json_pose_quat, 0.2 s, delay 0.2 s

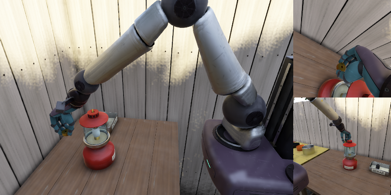R 655 -14 1039, 0 0 -100, 99 -17 0, 21, tips 15 30 123, 21 65 125, 3 67 125, -12 61 122, -28 62 109. Base. Camera 311 483 1457, 8 -88 -46, -100 -9 1
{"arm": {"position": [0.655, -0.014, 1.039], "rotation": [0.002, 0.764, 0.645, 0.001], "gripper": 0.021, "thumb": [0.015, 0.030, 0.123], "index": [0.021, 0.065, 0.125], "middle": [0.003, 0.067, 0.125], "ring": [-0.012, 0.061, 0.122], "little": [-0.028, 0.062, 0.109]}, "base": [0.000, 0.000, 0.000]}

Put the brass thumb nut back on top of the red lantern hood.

{"arm": {"position": [0.602, -0.071, 1.119], "rotation": [0.001, 0.764, 0.645, -0.001], "gripper": 0.006, "thumb": [0.018, 0.055, 0.114], "index": [0.020, 0.048, 0.119], "middle": [0.004, 0.057, 0.122], "ring": [-0.012, 0.060, 0.122]}}
